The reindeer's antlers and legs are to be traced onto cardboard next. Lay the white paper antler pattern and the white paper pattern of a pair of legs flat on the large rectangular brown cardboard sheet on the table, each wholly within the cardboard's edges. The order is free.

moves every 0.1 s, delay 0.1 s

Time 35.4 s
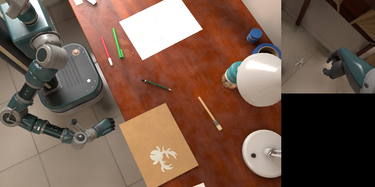C573 R449832303528594520576465555010t515529624i515565625m506544574r490540566l479539559e347770306

R500520501e500521500
R500521501e500522500
R500520500e500522499
R500522500e500523499
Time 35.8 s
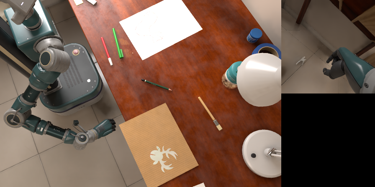C573 R449841304528594520576465555010t515529624i515565625m506544574r490540566l479539559e347779306

R501523500e501524499
R501523501e501524500
R500521501e500522500
R500517501e499520499
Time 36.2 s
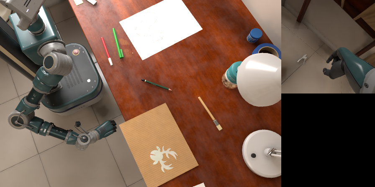C573 R449850303528594520576465555010t515529624i515565625m506544574r490540566l479539559e347788305

R500514500e499517499
R500510500e500512499
R500506500e500507500
hold
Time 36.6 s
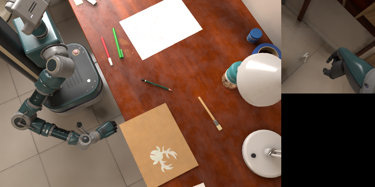C573 R449856304528594520576465555010t515529624i515565625m506544574r490540566l479539559e347795305

hold
hold
R500503500
R500508500e500509500
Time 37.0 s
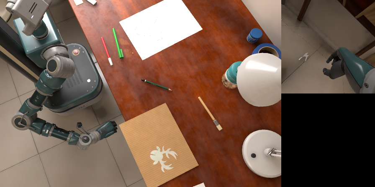C573 R449857303528594520576465555010t515529624i515565625m506544574r490540566l479539559e347795305

R500516501e500517500
R500524501e500524500
R500529500e501526501
R500528500e502526501
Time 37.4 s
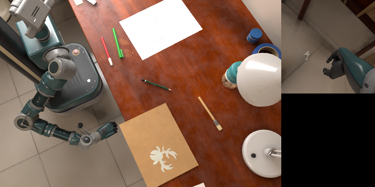C573 R449866303528594520576465555010t515529624i515565625m506544574r490540566l479539559e347803305

R500524501e501523500
R500522501e500522500
R500522500e500523500
R501521500e500523500
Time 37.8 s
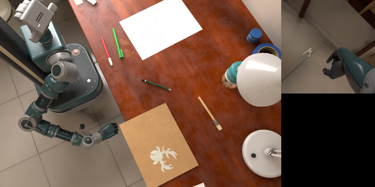C573 R449874304528594520576465555010t515529624i515565625m506544574r490540566l479539559e347810306

R500521500e500522500
R500517500e499519499
R500510500e499513499
hold
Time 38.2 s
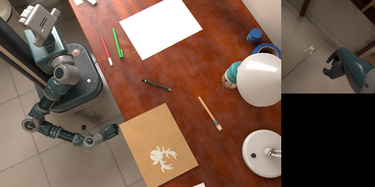C573 R449882303528594520576465555010t515529624i515565625m506544574r490540566l479539559e347819305

hold
hold
hold
hold
R505502506501497499500e505512503
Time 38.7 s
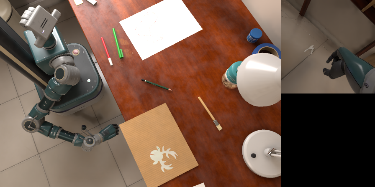C573 R449882303528594520576465555010t515529624i515565625m506544574r490540566l479539559e347820305

R511503512503494498500e512523506
R520506520505490497500e522535509
R525507525506487496500e530534504
R529509529507484495500e536529497
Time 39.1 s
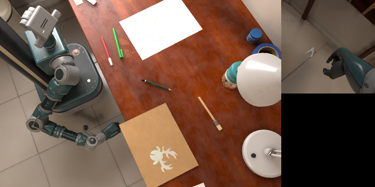C573 R453883308529592526571461559010t515529624i515565625m506544574r490540566l479539559e351828307

R530509531508484495500e540523492
R531509532508484495500e543521492
R531509532508483495500e545517490
R531509531508483495500e548515491
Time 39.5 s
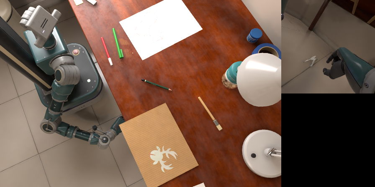C573 R465886321527587542554450568010t515529624i515565625m506544574r490540566l479539559e366838306

R531509531508483495500e550516495
R531509532507484495500e552517501
R532509532507484495500e554517506
R531509531507484496500
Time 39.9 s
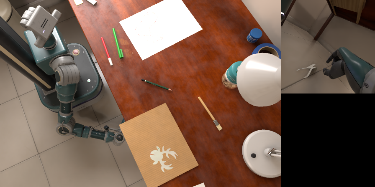C573 R477890334522579557533439572010t515529624i515565625m506544574r490540566l479539559e386845303

R529508529507485496500
R523506523506488496500
R517504517504492497500
R509502509502496499500
